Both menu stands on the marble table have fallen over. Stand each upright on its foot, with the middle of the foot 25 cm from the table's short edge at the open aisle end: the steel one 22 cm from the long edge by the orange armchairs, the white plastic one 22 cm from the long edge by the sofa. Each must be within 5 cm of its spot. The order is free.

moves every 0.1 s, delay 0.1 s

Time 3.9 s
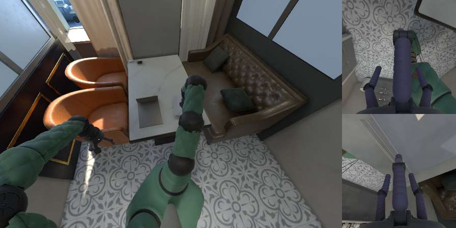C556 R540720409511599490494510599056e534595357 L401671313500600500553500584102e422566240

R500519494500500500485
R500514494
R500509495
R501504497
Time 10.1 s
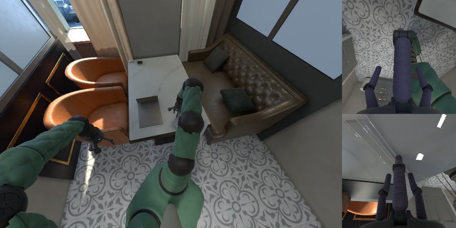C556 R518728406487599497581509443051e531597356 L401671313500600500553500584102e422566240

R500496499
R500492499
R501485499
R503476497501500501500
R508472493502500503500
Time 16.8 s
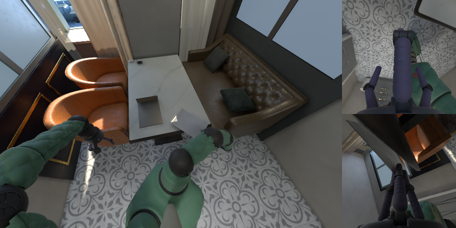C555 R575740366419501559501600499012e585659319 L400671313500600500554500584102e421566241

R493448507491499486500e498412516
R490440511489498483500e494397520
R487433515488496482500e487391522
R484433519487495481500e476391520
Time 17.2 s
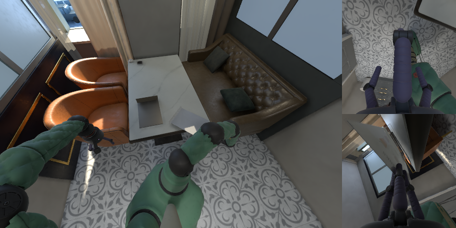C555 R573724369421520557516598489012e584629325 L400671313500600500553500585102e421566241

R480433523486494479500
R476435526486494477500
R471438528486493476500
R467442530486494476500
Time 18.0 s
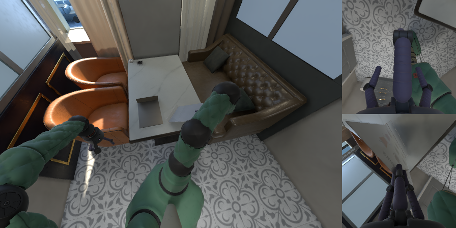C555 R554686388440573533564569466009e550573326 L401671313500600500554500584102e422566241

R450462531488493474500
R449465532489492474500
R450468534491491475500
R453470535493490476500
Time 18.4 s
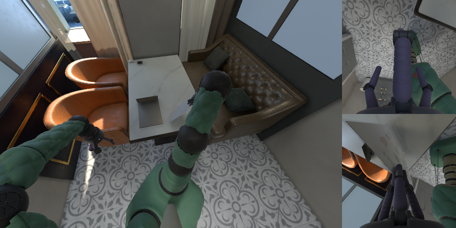C555 R537674398463591516584541464009e538563324 L401671313500600500554500584102e422566241

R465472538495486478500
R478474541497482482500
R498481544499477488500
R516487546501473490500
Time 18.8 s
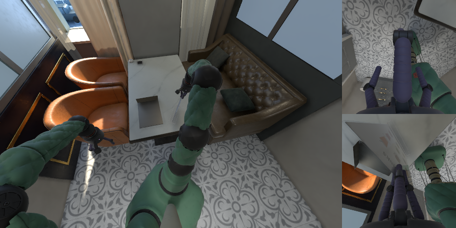C556 R526667411485599504596515478009e533566332 L401671313500600500553500584102e422566240

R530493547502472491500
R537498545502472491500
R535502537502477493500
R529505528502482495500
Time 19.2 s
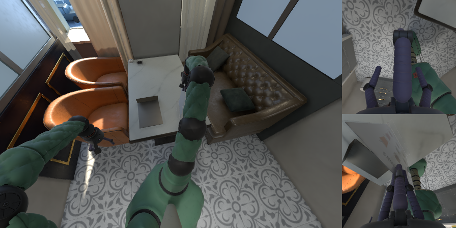C556 R535665427495600501599505510009e533576344 L401671313500600500553500584102e422566240

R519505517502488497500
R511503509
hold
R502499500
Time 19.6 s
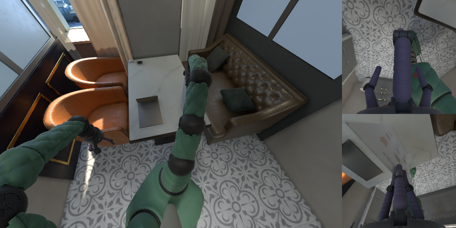C556 R541668433498600502597501523008e534580348 L401671313500600500554500584102e422566240

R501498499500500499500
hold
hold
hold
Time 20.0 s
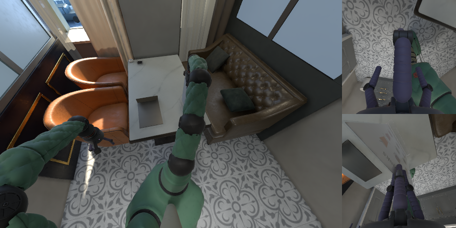C556 R541668433499600501597500523008e534581349 L401671313500600500554500584102e422566240

R500497498500500500500
R500499498
R500502498
R500503498
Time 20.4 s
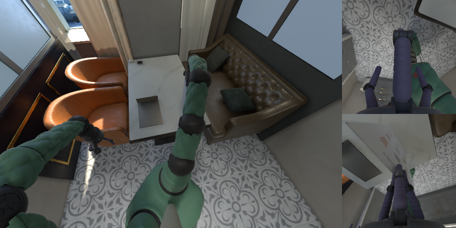C556 R541669433499600501597500523008e534581349 L401671313500600500554500584102e422566240

R501504498
R501503498
R500504498
R500504498
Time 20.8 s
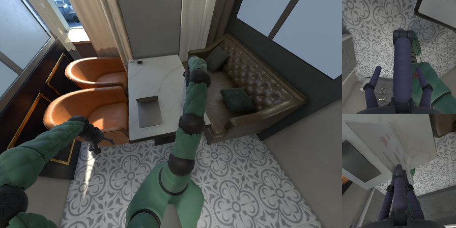C556 R541671433499600501597500523008e534582349 L401671313500600500553500584102e422566240

R500505498
R500497498
hold
hold
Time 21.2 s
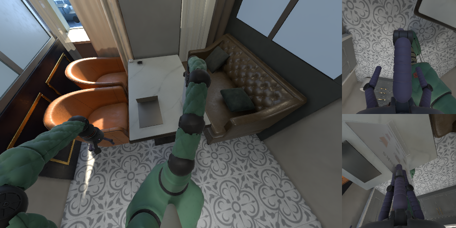C556 R542671434500600501597500523008e534582349 L401671313500600500553500584102e422566240

hold
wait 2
R500497498500500500540
R500497498500500500540
R500497498500500500540
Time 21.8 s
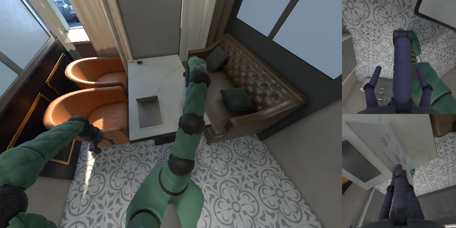C556 R541671433500600501597500523008e534582349 L401671313500600500553500584102e422566240

R500497498500500500540
R500499498500500500531
hold
hold
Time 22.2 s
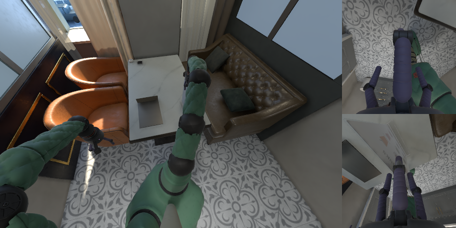C556 R541671433500600501597500523051e534582350 L401671313500600500553500584102e422566240

hold
R501498498
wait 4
R501497498
hold
hold
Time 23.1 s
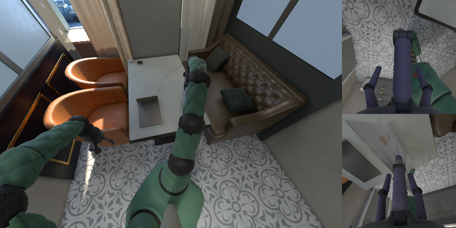C556 R542671433500600501597500523051e534582349 L401671313500600500554500584102e422566240

hold
R500494498
R501489498
R501479499
R502470499
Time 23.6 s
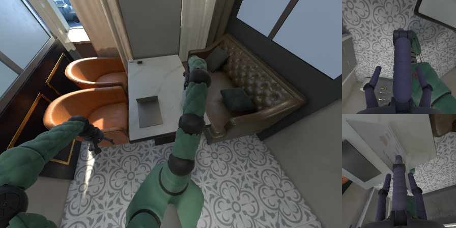C556 R542669433500600501597500523051e534581349 L401671313500600500554500584102e422566240

R501461499
R499458498500499500497
R491465495501498499500
R481478492501496499491
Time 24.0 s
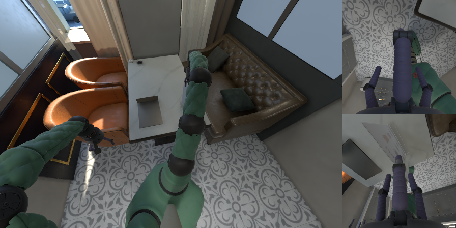C556 R542657433500600501597500524051e533577346 L401671313500600500553500584102e422566240

R466496488501493498500
R454511484501490497492
R445522481502488497500
R441527480502488496494
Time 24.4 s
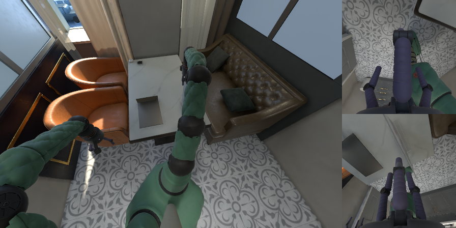C556 R530657430502600502595497532037e529573343 L401671313500600500554500584102e422566240

R440528479502488497500
R439529479502488497495
R440531479502488497500
R441533479502488497495
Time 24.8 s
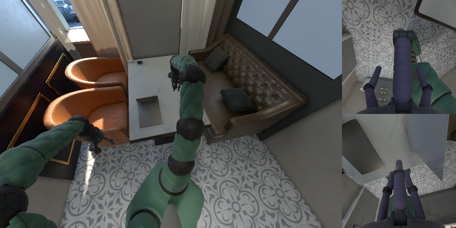C556 R510667424506600505589492544026e523572341 L401671313500600500554500584102e422566240

R443537480502488497500
R446541481502489497496
R448544482502490498500
R450546482502490498496
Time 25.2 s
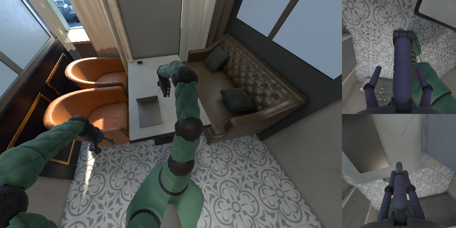C556 R492680418509599508582488556017e515575344 L401671313500600500553500584102e422566240

R451548482502490498500
R451548483502491498497
R451548483502491498500
R451548483502491498500
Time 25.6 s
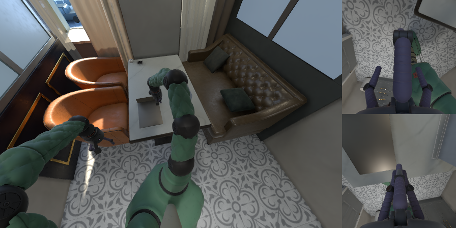C556 R475696413511599511575484564008e505584348 L401671313500600500553500584102e422566240

R452548483502491498500
R453548483502491498492
R459546486502492498500
R467545488502493498500
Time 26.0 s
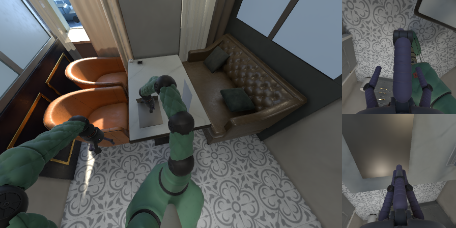C556 R459713408513598514568481571002e494595352 L401671313500600500554500584102e423566240

R479541493502494499500
R488538496
R496534499501497500500
R500529500
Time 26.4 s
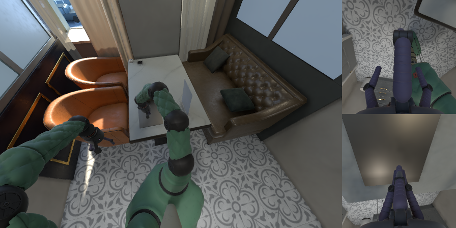C556 R452727406513598516563479575002e488605354 L401671313500600500554500584102e423566240

R501521500
R501514499501499500500
hold
hold
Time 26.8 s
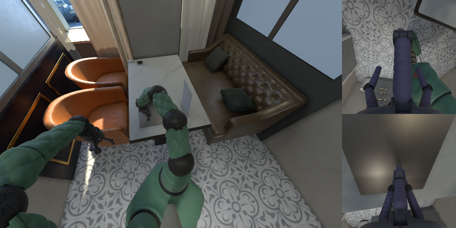C556 R452735406513598517562479576002e487610355 L401671313500600500554500584102e423566240

R501499499
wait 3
R500499499
R500503499
R500507500
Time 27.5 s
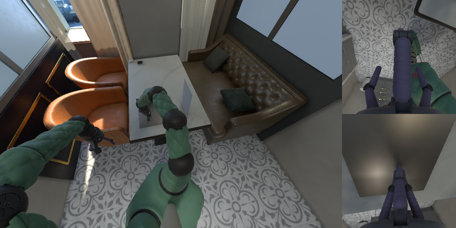C556 R452736406513598517562478576002e487611356 L401671313500600500554500584102e423566240

R500511500
R500513501
R500512500
R500513501
